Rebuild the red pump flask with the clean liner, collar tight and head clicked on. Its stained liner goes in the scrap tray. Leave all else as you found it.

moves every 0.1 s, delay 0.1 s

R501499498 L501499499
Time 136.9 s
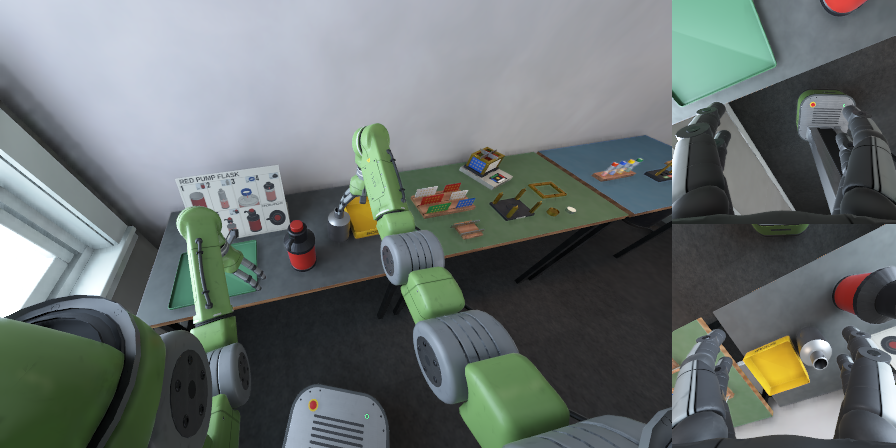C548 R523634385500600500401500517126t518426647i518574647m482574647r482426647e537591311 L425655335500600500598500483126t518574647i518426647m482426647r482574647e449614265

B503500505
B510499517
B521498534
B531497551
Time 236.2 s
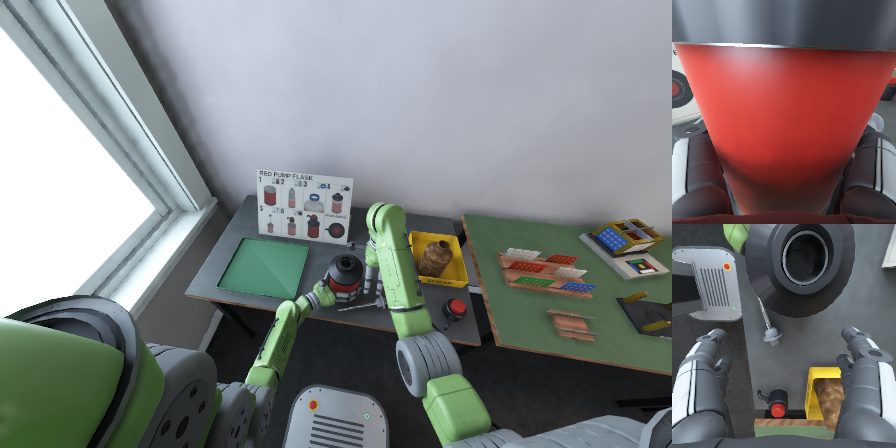C548 R536666343499600500508500600126t519427647i518573647m482573647r482427647e547627268 L513697356581511558558500419097t518559647i518445647m482444647r482555647e453648255

R538541484500488499500
R527544488500489499500
R517542492500491499500
R508532496500493500500 Li500546494r500454495
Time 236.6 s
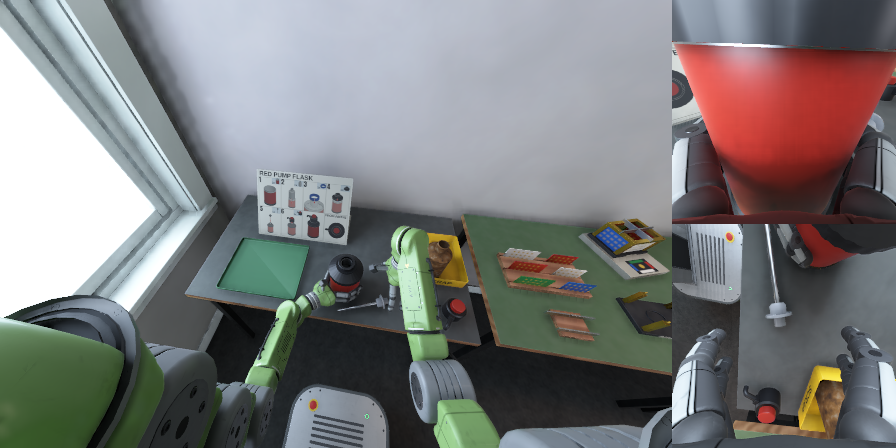C548 R550683337499600500492500600126t519427647i518573647m482573647r482427647e550634261 L513697356581511558558500419097t518559647i518445647m482444647r482555647e453648255

R503521498500495500500
R501510499
hold
hold
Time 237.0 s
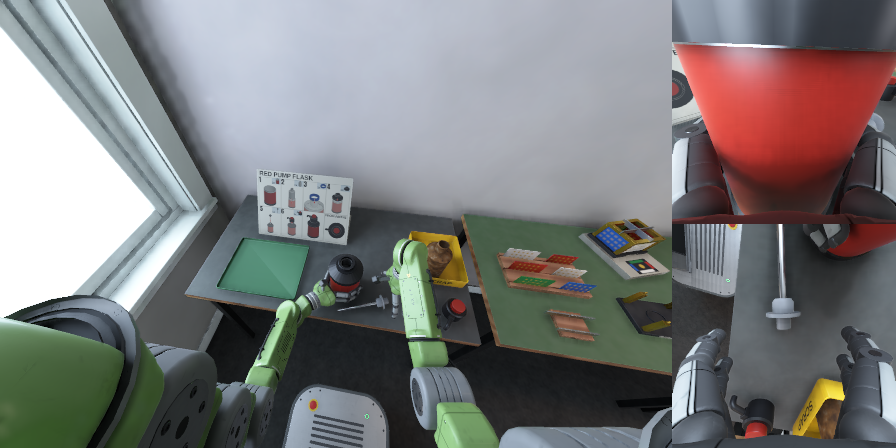C548 R551691337500600500486500599126t519427647i518573647m482573647r482427647e551636260 L513697356581511558558500419097t518559647i518445647m482444647r482556647e453648255

hold
R500505499t500505500i500495500m500495500r500506500
R500513499t500511500i500489500m500489500r500511500 L500501500500500500500
R500523499500499499500t500511500i500489500m500489500r500512500 L500501500500500499500
R500528499t500509500i500489500m500490500r500511500
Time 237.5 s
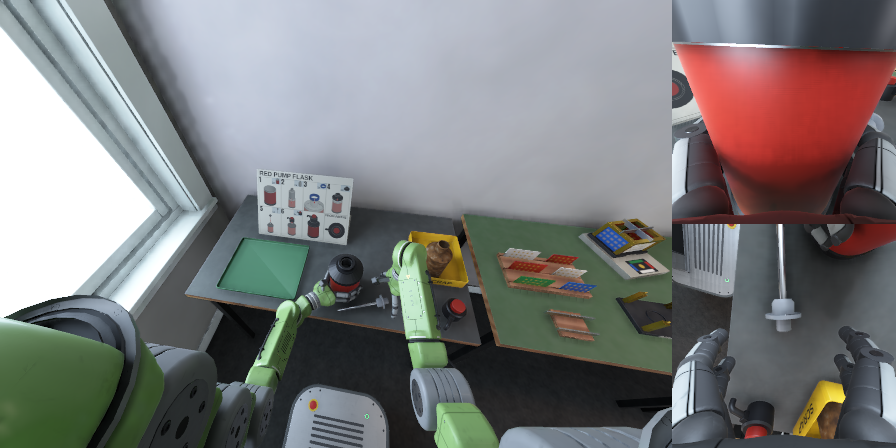C548 R551693337500600500487500599119t519432647i518567647m482568647r482432647e551636260 L513697356581511558558500419097t518559647i518445647m482444647r482556647e453648255

R500526499t500506500i500489500m500490500r500511500 L500500499
R500518499t500505500i500489500m500489500r500511500 L500500499500500500500
R500509499t500505500i500489500m500490500r500511500
Rt500507500i500489500m500490500r500511500
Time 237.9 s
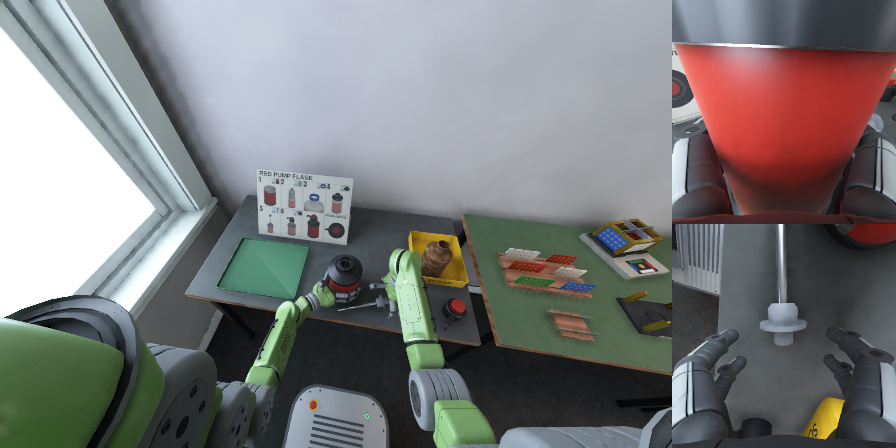C548 R551703337501600499486501599095t519442647i518554647m482555647r482446647e550638260 L513697355581510558558500419097t518559647i518445647m482444647r482556647e453648255

Rt500508500i500489500m500489500r500511500 L501500500499500500500
Rt500508500i500489500m500489500r500511500
Rt500508500i500489500m500489500r500512500
Rt500509500i500488500m500488500r500512500
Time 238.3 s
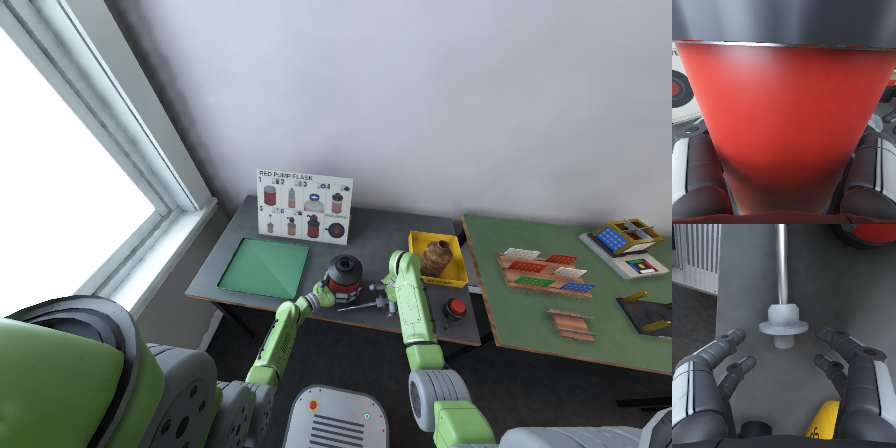C548 R551704337501600500486500599071t519452647i518540647m482541647r482460647e550639260 L513697356581510558558499419097t518559647i518445647m482444647r482556647e453648256

Rt500509500i500494500m500488500r500506500
R500500500t500509500i500495500m500494500r500506500
Rt500512500i500496500m500495500
R500500500t500504499i500493498m500493498r500507498
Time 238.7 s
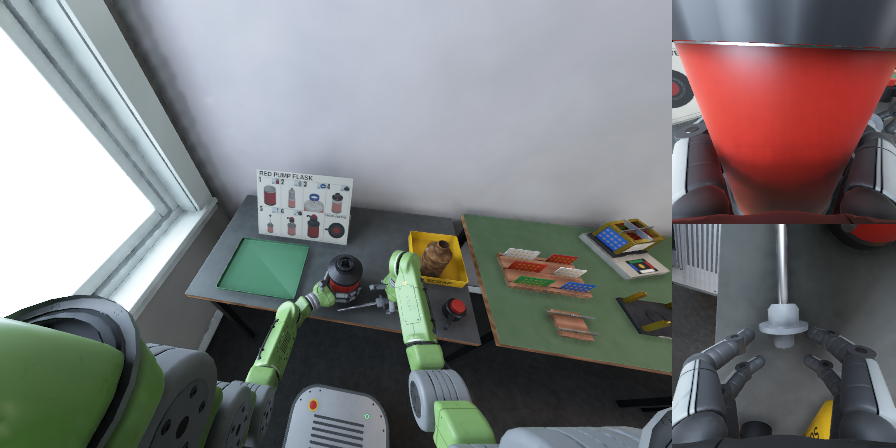C548 R551704337500600500486500599054t519462647i518532647m482530647r482469647e550639260 L513697356581510558558499419097t518559647i518445647m482444647r482556647e453648256

Rt500515496i500475492m500476492r500524492
Rt500504500i500499500m500500499r500501500
Rt500511498i500490498m500491498r500510498
Rt500499502i500508504m500504504r500495504
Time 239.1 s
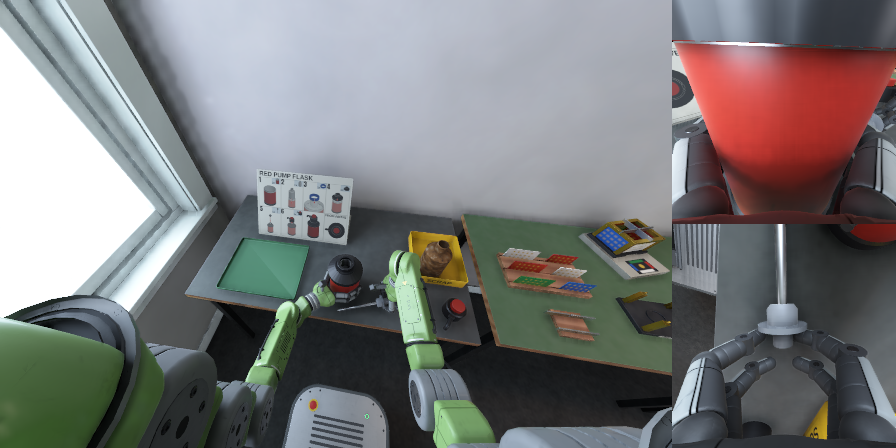C548 R551704337500600500486500599025t519475645i518516643m482516643r482484643e550639260 L513697356581510558558499419097t518559647i518445647m482444647r482556647e453648256

Rt500505501i500504502m500494502r500505502
Rt500508501m500494502r500506502
Rt500511500m500496500r500504500
Rt500505500m500496500r500505500
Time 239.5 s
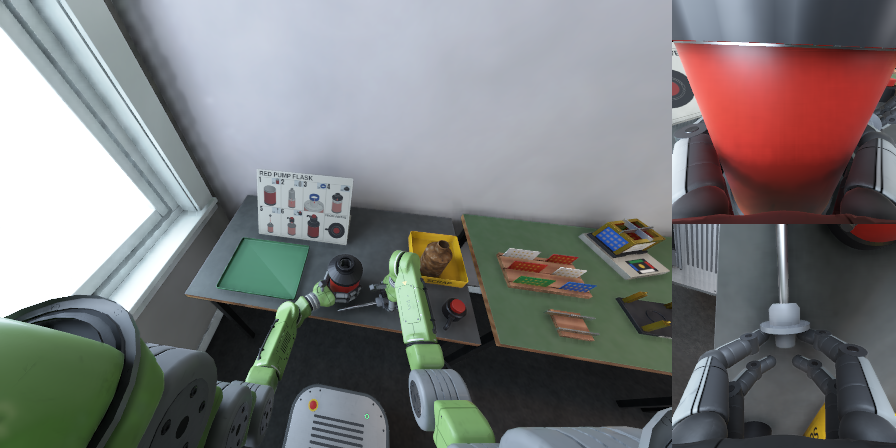C548 R551704337500600500486500599028t519479647i518523647m482516647r482484647e550639260 L513697356581510558558499419097t518559647i518445647m482444647r482556647e453648256

Rt500505500
Rt500506497i500488496m500490496r500511496
Rt500520490i500468486m500471484r500529484
Rt500502499i500496499m500497499r500503499
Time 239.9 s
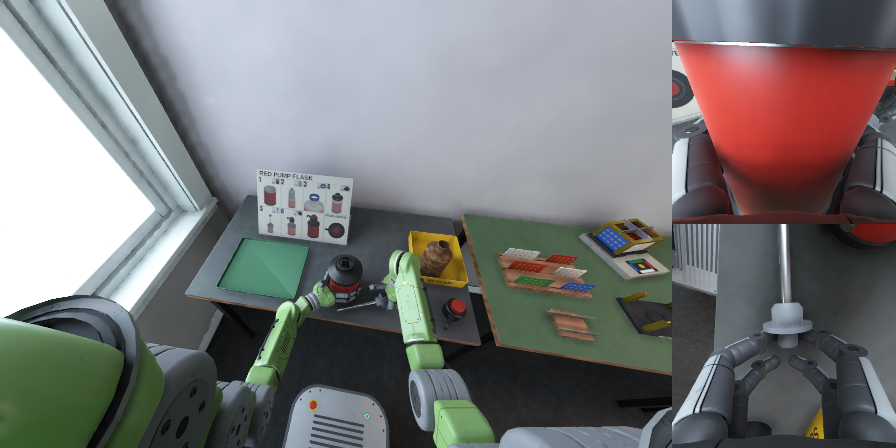C548 R551704337500600500486500599019t519487646i518522646m482511646r482489646e550639260 L513697356581510558558499419097t518559647i518445647m482444647r482556647e453648256

Rt500515494i500480493m500485493r500515493
Rt500526486i500465482m500471481r500530481
Rt500530482i500459476m500465475r500535474
R500496500t500527484i500460478m500468477r500532477
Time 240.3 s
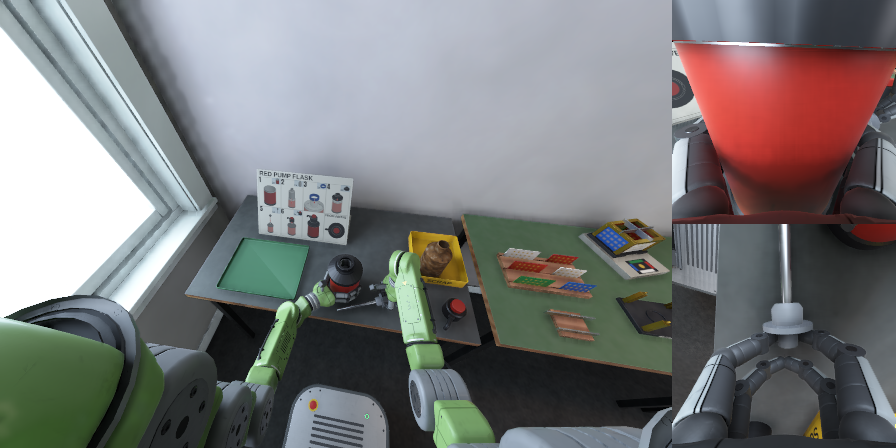C548 R551704337501600500486500599015t519489645i518520646m482505644r482496644e550639260 L513697355581510558558499419097t518559647i518445647m482444647r482556647e453648256

R500491500t500524487i500463481m500471481r500529481
R498481500503498499500t500522488i500465483m500473483r500527482
R496470500508494497500t500521489i500467484m500474484r500526484
R492459500512491494500t500520490i500468485m500475485r500525485
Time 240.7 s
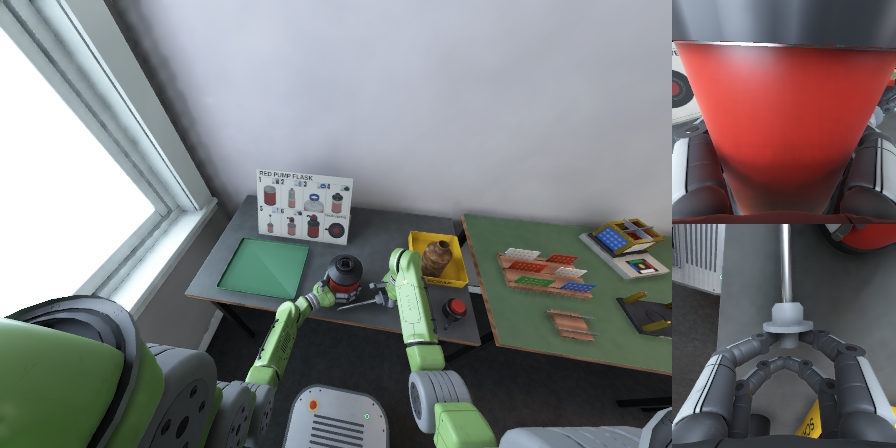C548 R550697337502600505482496598015t519490645i518520646m482505644r482496644e550638257 L513697355581510558558499419097t518559647i518445647m482444647r482556647e453648256

R487451501515488492500i500469485m500476486r500524485 Li500546495m500547495
R483447502517486490500t500519490i500470486m500477486r500524486
R482447504517485489500i500471487m500477487r500523487
R481447505517485488500t500518491m500478487r500522487
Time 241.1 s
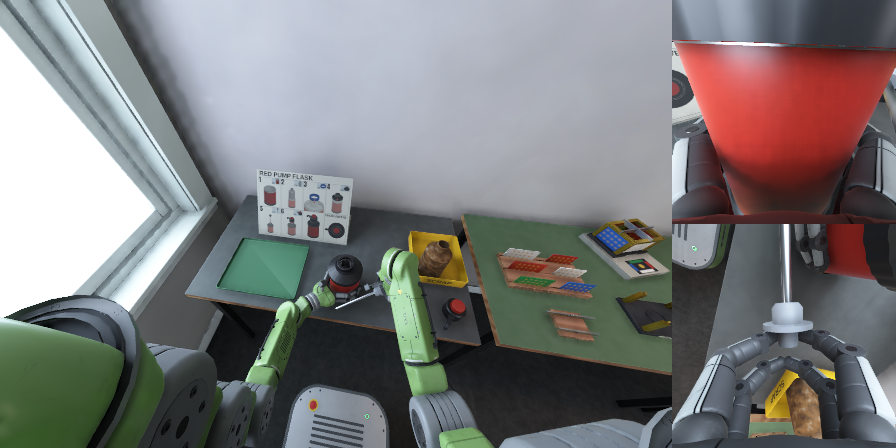C548 R545679339511596526465480592015t519489646i518520646m482505644r482495644e549638250 L513697356581510558558499419097t518559647i518445647m482444647r482556647e453648256

R481448505517486487500i500472488m500479488
R480448505517487486500
R480449505516488486500r500521488 L500500500
R479450505516488485500i500473488
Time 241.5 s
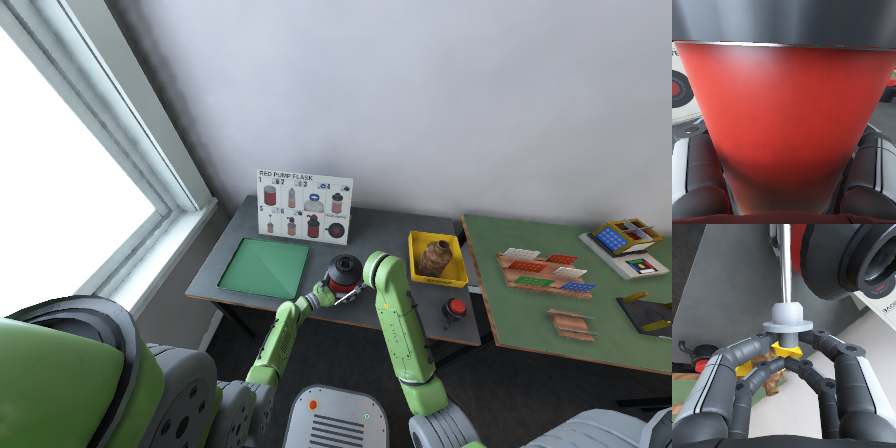C548 R538657342521584550444468576015t519489646i518520646m482505644r482495644e548637244 L513697356581510558558499419097t518559647i518445647m482444647r482556647e453648256

R478450505515489484500
R478450506515490483500
R478450507515490482500e493494504
R477450507515491481500e491494505
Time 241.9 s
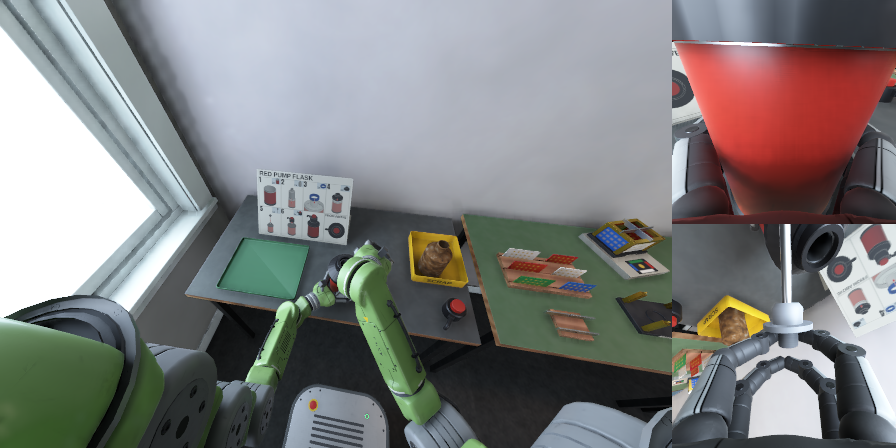C548 R529636345529565570426469559015t519489646i518520646m482505644r482495644e546635244 L513697356581510558559499419097t518559647i518445647m482444647r482556647e453648256

R476451507515492481500t499517492m500480489e489493506 Le500499502
R475452507514493481500
R474453508514493480500
R474459508513495482500
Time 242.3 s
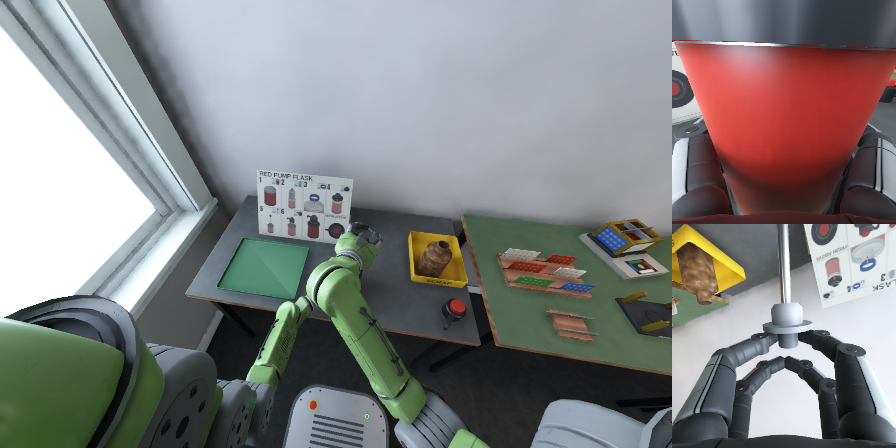C548 R519616349535541584413481545015t518489646i518520646m482505644r482495644e541633247 L513698356581510558559499419097t518559647i518445647m482444647r482556647e453648256

R475469508511496484500i500474489r500520489
R479483506509497487500
R485500504507498490500t501517492m500481489
R492512502506499493500i500475489r500519489
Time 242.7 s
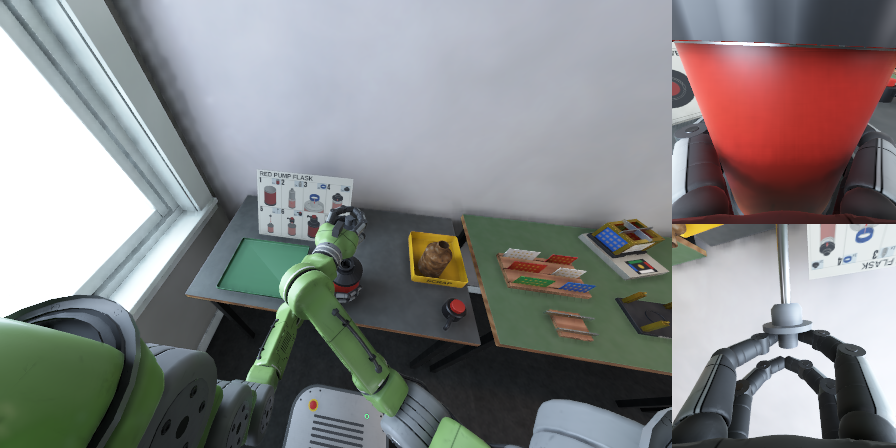C548 R510605352537520591408495539015t518489646i518520646m482505644r482495644e535631251 L513698356581509558559499419097t518559647i518445647m482444647r482556647e454648256

R496515501505499494500t500516492m500481490
R499511500503499496500
R500506499501499498500
hold
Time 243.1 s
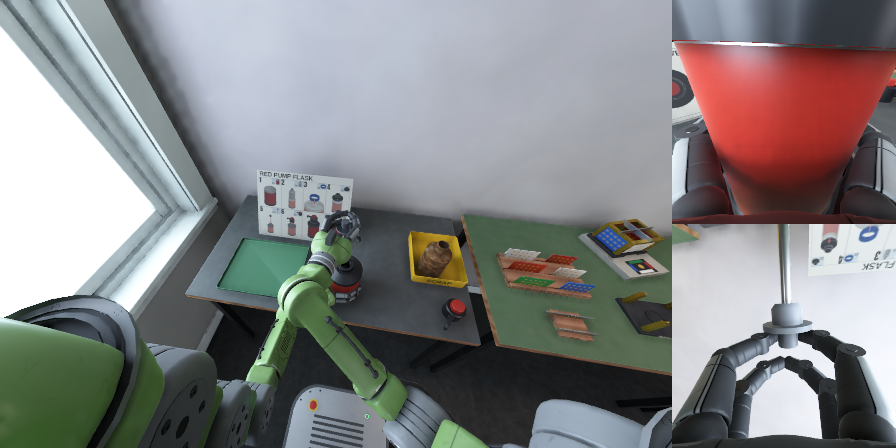C548 R508609353538512592407500538015t518489646i518520646m482505644r482495644e537634249 L513698356581510558559499419097t518559647i518445647m482444647r482556647e453648256

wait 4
R502499499
hold
hold
hold
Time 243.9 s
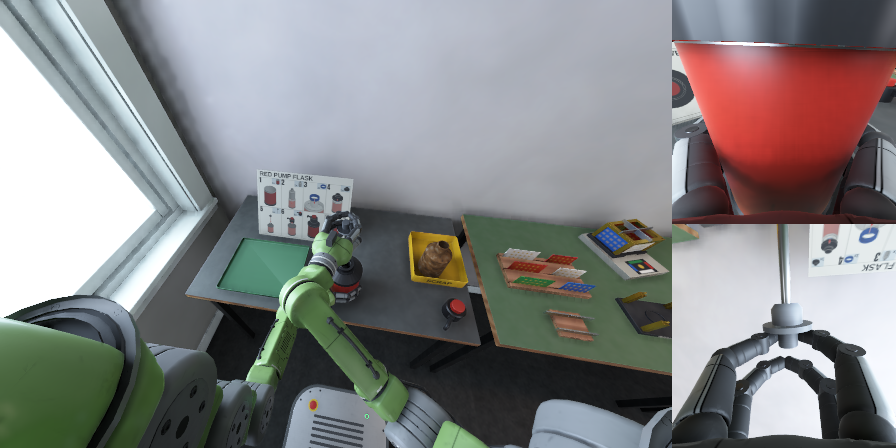C548 R509610353537512592407500538015t518489646i518520646m482505644r482495644e537634248 L513698356581510558559499419097t518559647i518445647m482444647r482556647e453648256

R503505499500500501500
R504511499500500502500
R504522499
R503532500501501502500
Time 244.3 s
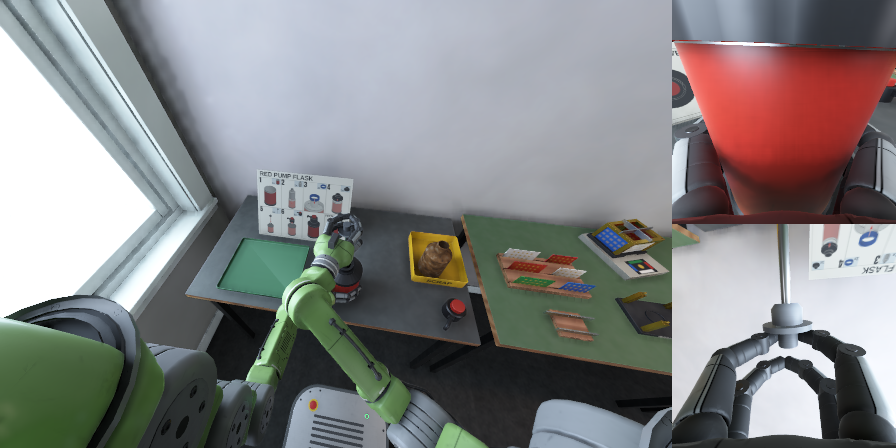C548 R510614353537513592407498538015t518489646i518520646m482505644r482495644e539636247 L513698356581510558559499419097t518559647i518445647m482444647r482556647e453648256

R502544500
R501550499500500500500
R500553499
R500552499
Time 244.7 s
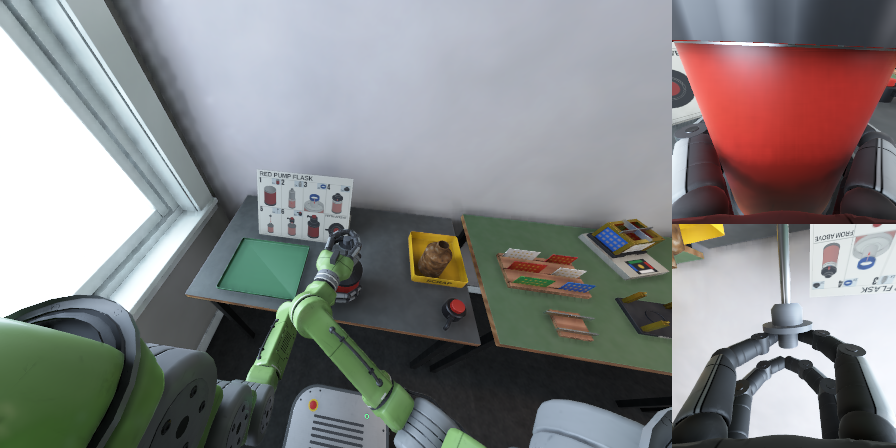C548 R510631353538513592408498538015t518489646i518520646m482505644r482495644e542638245 L513698356581510558559499419097t518559647i518445647m482444647r482556647e453648256

R500546499
R501539499i499475489
R500529499i499475489
R500522499i499475489
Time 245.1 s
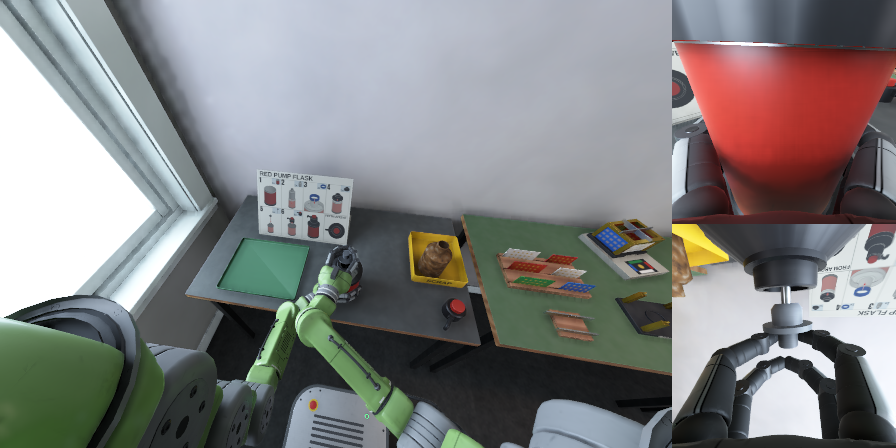C548 R510649353538513592408498538015t518489646i518520646m482505644r482495644e543641243 L513698356581510558559499419097t518559647i518445647m482444647r482556647e453648256

R500517499i499475490
R501514499i499475490
R501511499i499475489
R501511499i498475490
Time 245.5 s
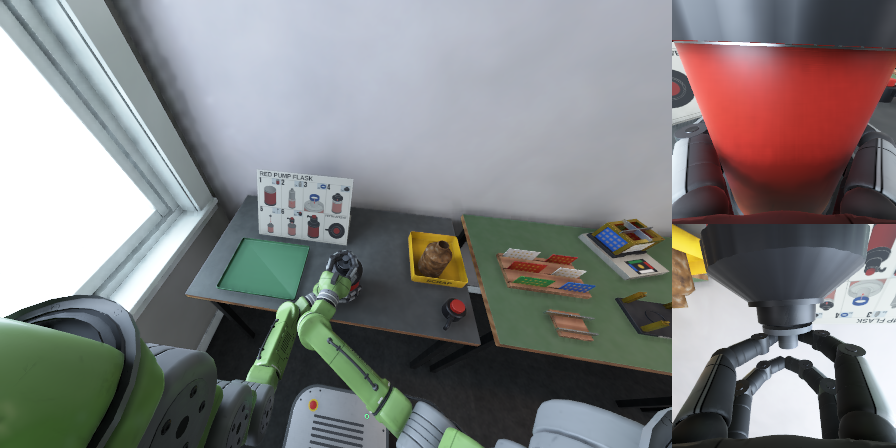C548 R510656353538513592408498538015t518489646i518520646m482505644r482495644e543642243 L513698356581510558559499419097t518559647i518445647m482444647r482556647e453648256

R500508500t501516492i498475490
Ri498475490
R501503500i498476490
R501500500t501518492i498476490m500480489r500520489
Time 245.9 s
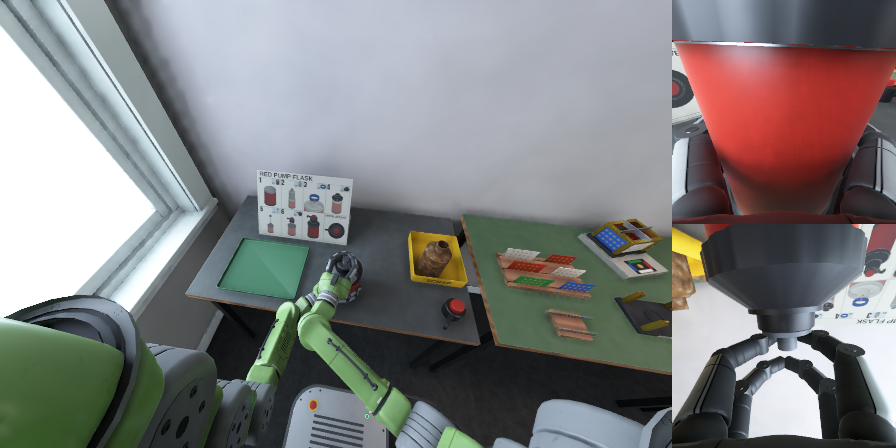C548 R510657353537512592408497538015t518488646i518519646m482505644r482495644e543642244 L513698356581509558559499419097t518559647i518445647m482444647r482556647e453648257

Ri498476490
Rt501518491i498476490
Rt501517492i498476490m500481490r500519489
R501500499i498477490m500482490
Rt501512495i498482494m500486493r500514493
Rt500504498i499494498m500495498r500505498
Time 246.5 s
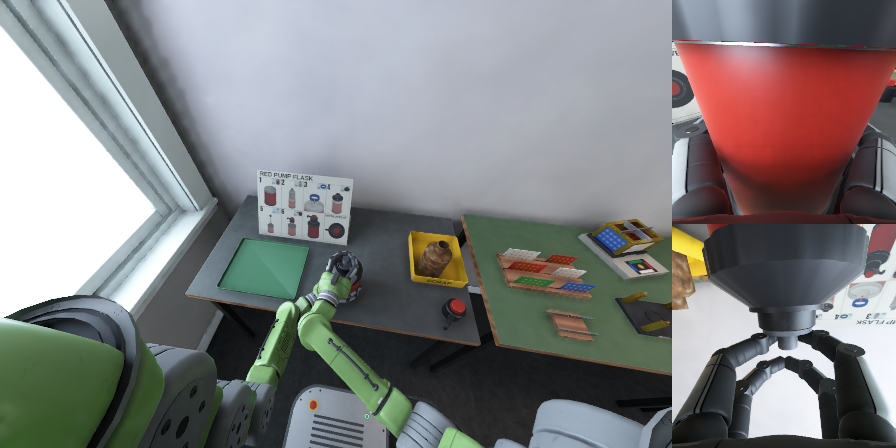C548 R510656353537513592408498538015t518489646i518520646m482506644r482495644e543642243 L513698356581509558559499419097t518559647i518445647m482444647r482556647e453648256

Rt500499500i500501500m500501500r500499500
Rt500499500m500501500r500499500
Rt500498500i500501500m500502500r500499500
Rt500497500i500501500m500502500r500498500
Rt500493500i500505500m500507500r500493500
Rt500486500i500513500m500515501r500483501
Rt500479500i500520500m500521502r500478502
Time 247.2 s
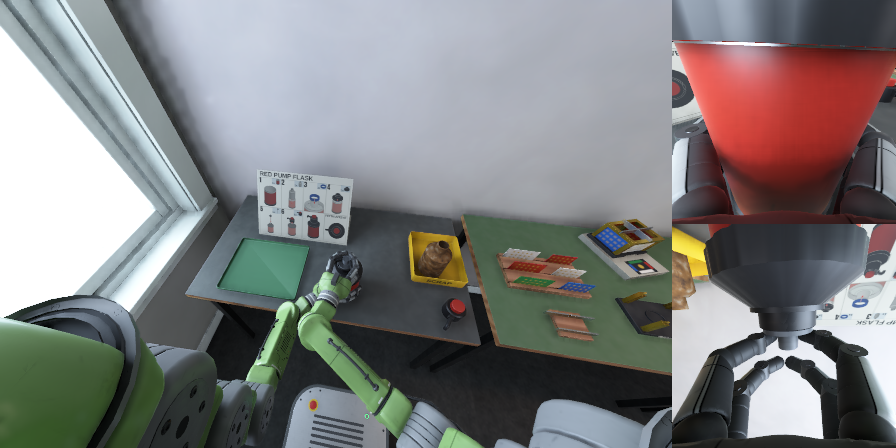C548 R510656353537513592408498538025t518483646i518524646m482511645r482490645e543642243 L513698356581509558559499419097t518559647i518445647m482444647r482556647e454648256

R500498500t501473499i500527499m500523502r500476502
R501492499t501476499i500530497m500522501r500478501
R506479498t500485500i500519499m500521500r500480500
R513471496t500494501i500506501
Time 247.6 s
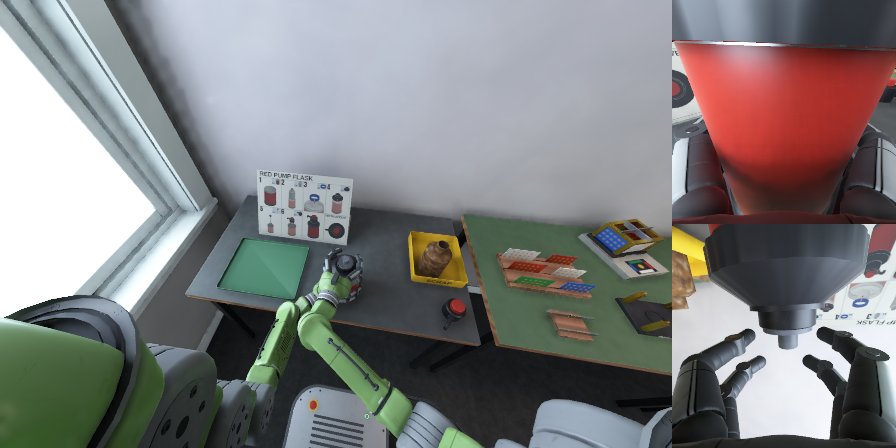C548 R510655353537513592408498538076t519457646i518549646m482533647r482466647e543642243 L513698356581509558559499419097t518559647i518445647m482444647r482556647e453648256

R525474493t500500501i500496502r500492500
R537483491i500493501r500496500
R547496488i500493500
R551504487i500494500
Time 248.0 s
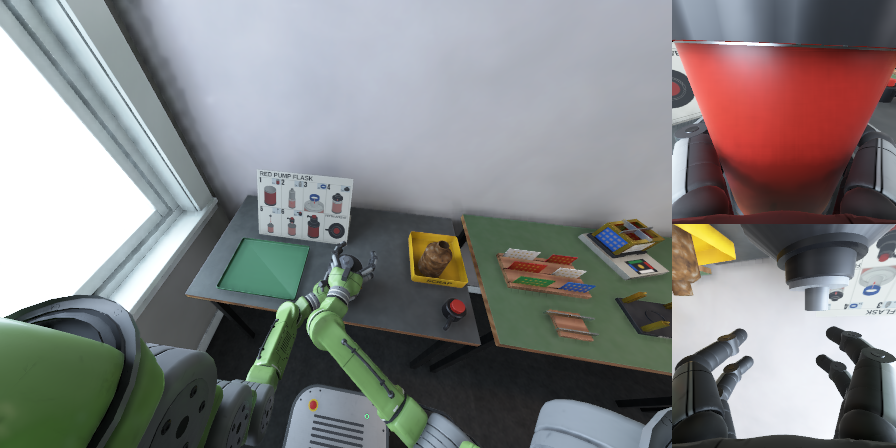C548 R519646351537513592407498538086t519452646i518554647m482547646r482453647e550641238 L513698356581509558558499419097t518559647i518445647m482444647r482556647e454648256

R552512486496502500500
R552514487491503501500
R550516488483505501500
R549518488476507502500
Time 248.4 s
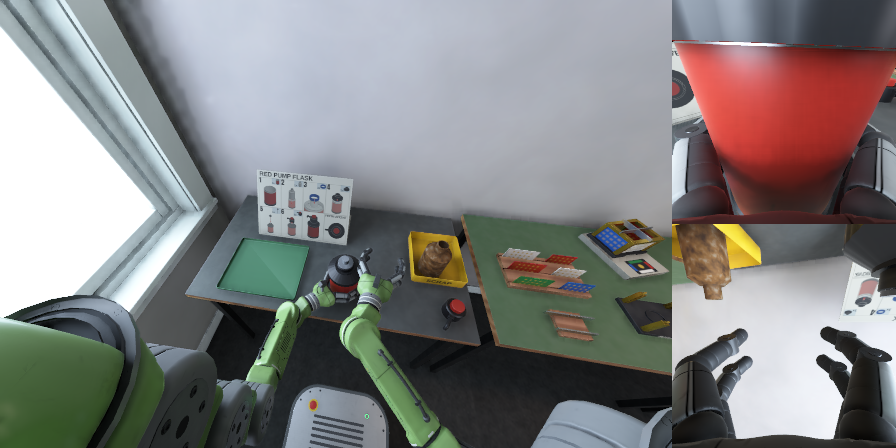C548 R540650345538519590408500539081t519452646i518549647m482548646r482452647e558640225 L513698356581509558558499419097t518559647i518445647m482444647r482556647e453648257

R548519489472507503500e489488495 Le500501500
R548520490471507503500
R548521490472506505500
R547522490473505507500
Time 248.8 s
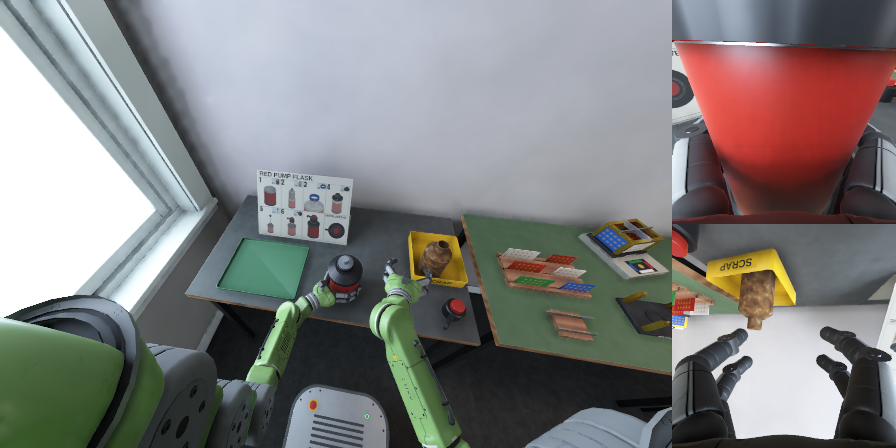C548 R561658340544551574412512545080t519452646i518549647m482548646r482452647e555636221 L513697356581509558558499419097t518559647i518445647m482444647r482556647e453648257

R547523490474503509500
R548524490474502510500
R548525490475502513500
R547526491475502515500
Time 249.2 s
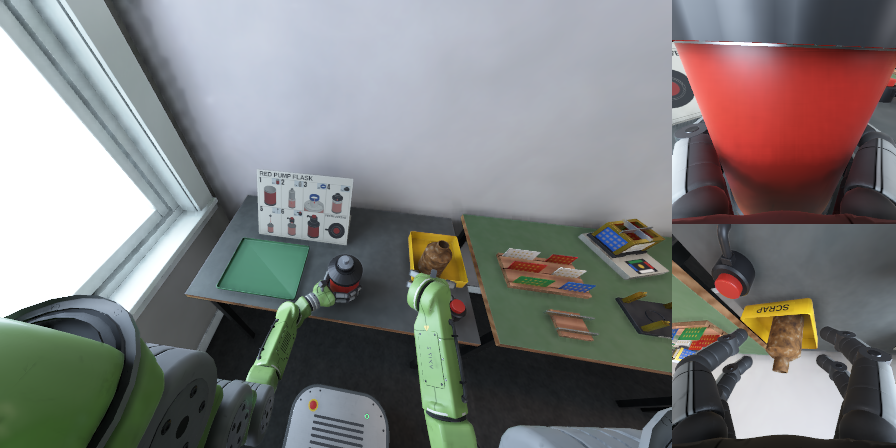C548 R582670335537582544412517543080t519452647i518549647m482548646r482452647e550633234 L513697356581510558559499419097t518559647i518445647m482444647r482556647e453648256

R548527491476501517500
R546527491478500518500
R542525491481500517500
R534522492484500515500
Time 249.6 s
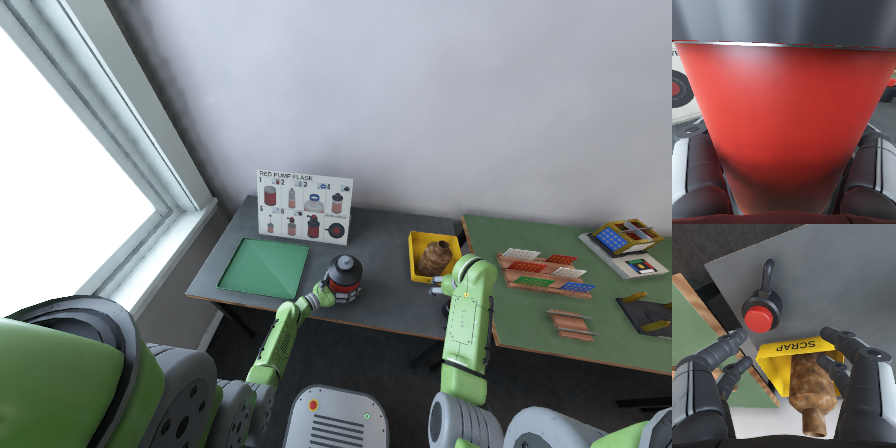C548 R599680331518597518409509540080t519452647i518549647m482548646r482452647e556630250 L513697356581510558559499419097t518559647i518445647m482444647r482556647e453648256

R523516494488500511500
R513510496492500506500
R505505498496500503500
hold
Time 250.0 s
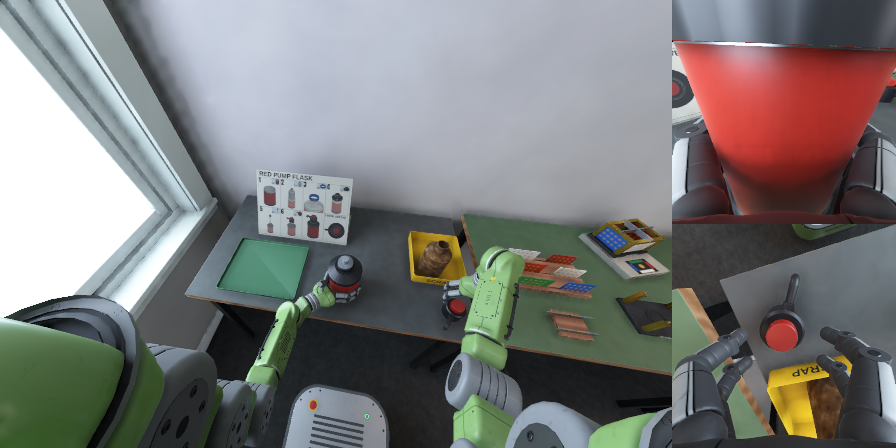C548 R608688328501600501408501540080t519452647i518549647m482548646r482452647e566626262 L512697355581510558559499419097t518559647i518445647m482444647r482556647e453648256

R499500499
hold
hold
hold
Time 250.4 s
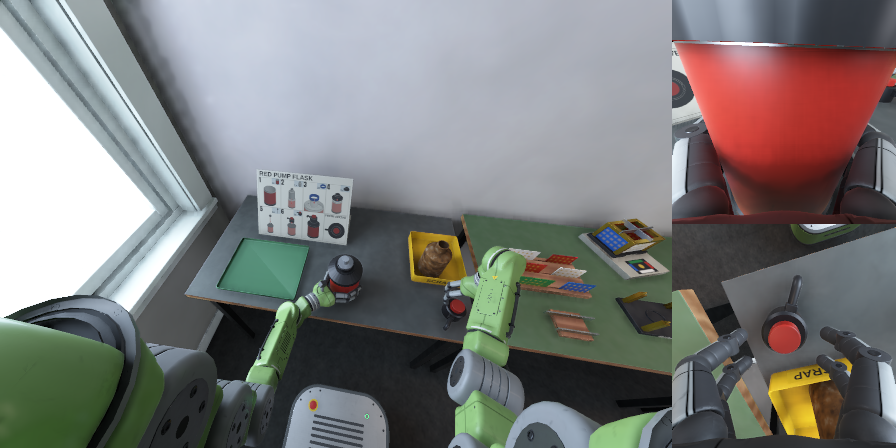C548 R609688328500600500408500540080t519452647i518549647m482548646r482452647e567626263 L513697356581510558559499419097t518559647i518445647m482444647r482556647e453648256

hold
R498499500
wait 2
R499500499
hold
R499502499
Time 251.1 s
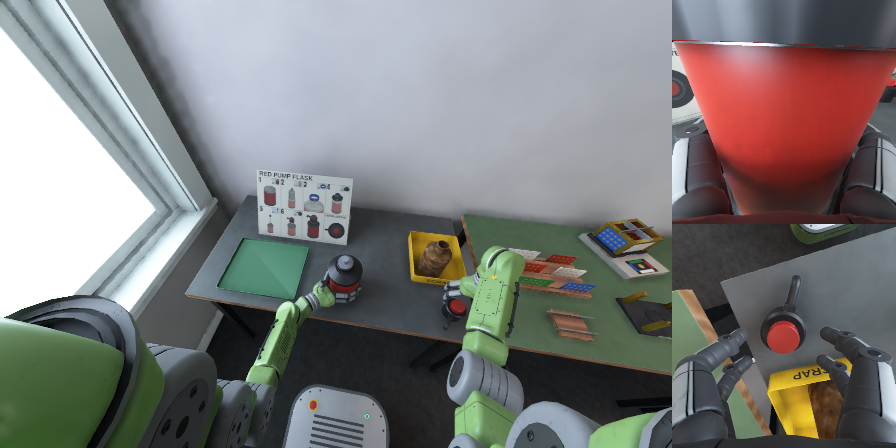C548 R609688328500600500408500540080t519452647i518549647m482548646r482452647e567626263 L513697356581510558559499419097t518559647i518445647m482444647r482556647e453648256

R500506499
R500513499
R500522499501500499500
R500528499
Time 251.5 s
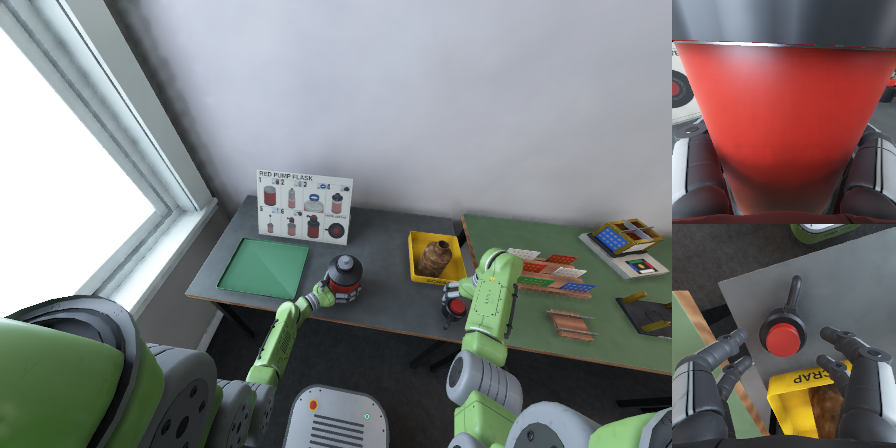C548 R609691328500600500408500539080t519452647i518549647m482548646r482452647e567627263 L513697356581510558559499419097t518559647i518445647m482444647r482556647e453648256

R500529499 Lt501470501i499547494r499455495
R500525499
R499518499
R499509500
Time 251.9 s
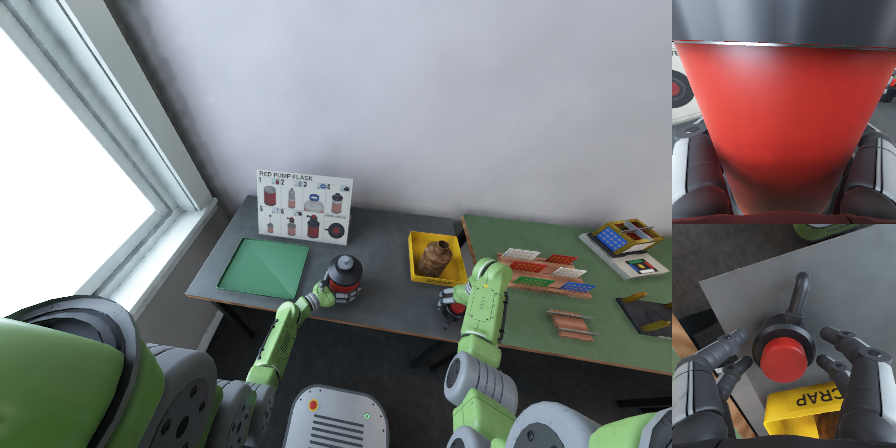C548 R609704328500600500408500540080t519452647i518549647m482548646r482452647e567631263 L512697356581510558559499419097t519559647i518445647m482444647r482556647e453648256

hold
hold
R500499499
R500500499
Rt500504500i500495500m500494500r500505500
